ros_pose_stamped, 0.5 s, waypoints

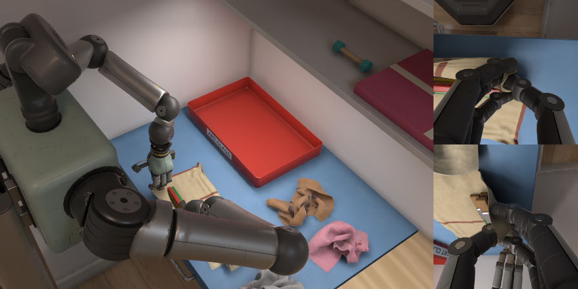R 355 2 61, 11 49 -87, -99 12 -6, 0, tips 0 -4 142, 23 -8 143, 0 10 150, -23 -7 143. L 372 190 57, -14 2 -99, 8 100 1, 0, tips 0 7 144, 23 4 144, 0 -9 148, -23 7 143. Base. Camera -92 -763 1349, 41 55 -73, 81 -59 1
right_pose: {position: {x: 0.3551, y: 0.0022, z: 0.0611}, orientation: {x: -0.648, y: 0.717, z: 0.147, w: 0.213}}
right_gripper: {position: 0.0000}
right_thumb: {thumb_x: 0.0000, thumb_y: -0.0035, thumb_z: 0.1423}
right_index: {index_x: 0.0230, index_y: -0.0079, index_z: 0.1431}
right_middle: {middle_x: 0.0000, middle_y: 0.0095, middle_z: 0.1504}
right_ring: {ring_x: -0.0230, ring_y: -0.0067, ring_z: 0.1429}
left_pose: {position: {x: 0.3722, y: 0.1902, z: 0.0566}, orientation: {x: -0.038, y: -0.997, z: -0.007, w: 0.070}}
left_gripper: {position: 0.0000}
left_thumb: {thumb_x: 0.0000, thumb_y: 0.0069, thumb_z: 0.1445}
left_index: {index_x: 0.0230, index_y: 0.0044, index_z: 0.1440}
left_middle: {middle_x: 0.0000, middle_y: -0.0090, middle_z: 0.1484}
left_ring: {ring_x: -0.0230, ring_y: 0.0072, ring_z: 0.1432}
base: {forward: 0.0000, left: 0.0000, turn_left: 0.000}

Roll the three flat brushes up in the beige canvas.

right_pose: {position: {x: 0.3723, y: 0.0009, z: 0.0666}, orientation: {x: -0.647, y: 0.722, z: 0.155, w: 0.188}}
right_thumb: {thumb_x: 0.0000, thumb_y: 0.0066, thumb_z: 0.1372}
right_index: {index_x: 0.0230, index_y: -0.0080, index_z: 0.1431}
right_middle: {middle_x: 0.0000, middle_y: -0.0084, middle_z: 0.1426}
right_ring: {ring_x: -0.0230, ring_y: -0.0070, ring_z: 0.1427}
left_pose: {position: {x: 0.3944, y: 0.1910, z: 0.0637}, orientation: {x: -0.043, y: -0.992, z: -0.009, w: 0.118}}
left_thumb: {thumb_x: 0.0000, thumb_y: -0.0067, thumb_z: 0.1372}
left_index: {index_x: 0.0230, index_y: 0.0071, index_z: 0.1426}
left_middle: {middle_x: 0.0000, middle_y: 0.0038, middle_z: 0.1432}
left_ring: {ring_x: -0.0230, ring_y: 0.0076, ring_z: 0.1434}
